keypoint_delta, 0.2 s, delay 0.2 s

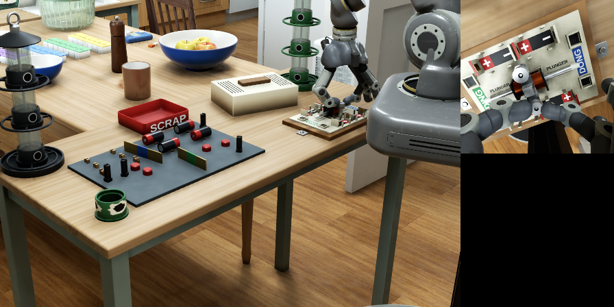R 291 590 1585, 4 100 1, 94 -4 34, 10, tips 0 -18 157, 30 95 176, 0 15 159, -30 95 176. Base. Camera 1403, 0 42 91, 100 -1 0

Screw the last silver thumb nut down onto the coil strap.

R500501501509500503491501493t500516491i500500500m500474484r500500500 B500500500
